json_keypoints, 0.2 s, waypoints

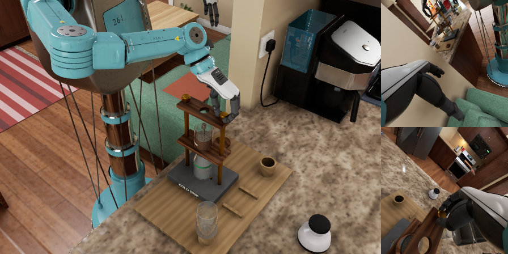R 534 -200 327, 0 0 -100, 97 -24 0, 15, tips 14 31 124, 22 63 125, 4 60 126. L 200 510 244, 0 0 -100, -64 77 0, 96, tips 15 12 123, 21 -106 124, 4 -106 125. Base. Camera 772 -912 938, -32 68 -66, 91 42 -1
{"right": {"points": [533.6, -200.5, 446.9, 517.1, -196.1, 326.9, 550.9, -204.5, 327.0], "thumb": [13.7, 31.4, 123.8], "index": [22.4, 62.6, 125.2], "middle": [4.4, 59.9, 125.7]}, "left": {"points": [200.3, 509.3, 363.8, 162.8, 554.0, 243.9, 237.3, 465.1, 243.7], "thumb": [15.2, 12.0, 123.1], "index": [21.2, -105.7, 124.2], "middle": [4.1, -106.2, 125.3]}, "base": [0.0, 0.0, 0.000]}

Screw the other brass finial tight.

{"right": {"points": [533.6, -200.5, 446.9, 524.7, -196.3, 326.8, 543.2, -204.6, 326.9], "thumb": [21.7, 58.4, 112.9], "index": [20.2, 43.7, 117.3], "middle": [4.9, 53.8, 123.5]}, "left": {"points": [200.3, 509.5, 363.7, 162.9, 554.1, 243.9, 237.4, 465.2, 243.6]}, "base": [0.0, -0.1, 0.000]}
